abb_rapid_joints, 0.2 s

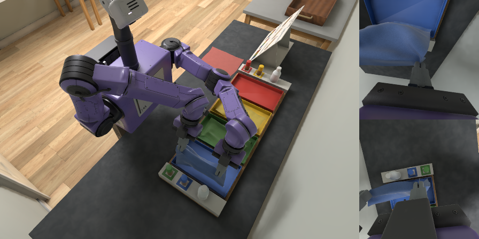R joints 169 4 36 114 -2 -89 164, 385 -134 1067, -1 -37 -93, -100 1 0, 2. L joints 87 -7 120 55 43 115 111, 551 -136 1050, -1 -37 -93, 100 -1 0, 2. Torso joints 710. Base. Camera 600 -436 1800, -33 45 -83, 83 56 -3
T_ROB_R: MoveAbsJ [168.5,4.0,35.7,113.9,-2.0,-89.3,164.0], vmax, fine, tool0;
T_ROB_R: g_MoveTo 2.0;
T_ROB_L: MoveAbsJ [87.2,-6.6,119.6,54.7,43.3,115.0,110.6], vmax, fine, tool0;
T_ROB_L: g_MoveTo 1.9;
Set_torso [710.5];
Set_base [0.0,0.0,0.0];

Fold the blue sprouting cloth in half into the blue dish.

T_ROB_R: MoveAbsJ [168.6,4.0,35.6,113.9,-1.9,-89.4,164.0], vmax, fine, tool0;
T_ROB_R: g_MoveTo 0.0;
T_ROB_L: MoveAbsJ [87.0,-6.6,119.8,54.9,43.3,114.8,110.8], vmax, fine, tool0;
T_ROB_L: g_MoveTo 4.0;
Set_base [0.2,0.0,0.0];
